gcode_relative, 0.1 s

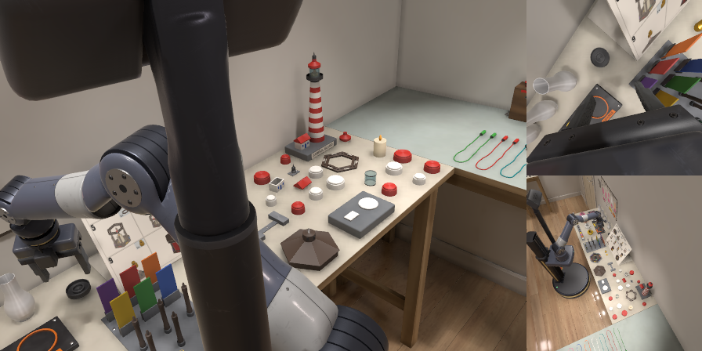R 528 394 147, 24 -4 -97, -16 -99 1, 74. Base. Camera -292 191 772, 82 -25 -52, -34 -94 -8

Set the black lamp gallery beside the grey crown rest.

G91 G1 X19.6 Y3.4 Z-13.3 A0.0 B-0.7 C-0.7 S74.0
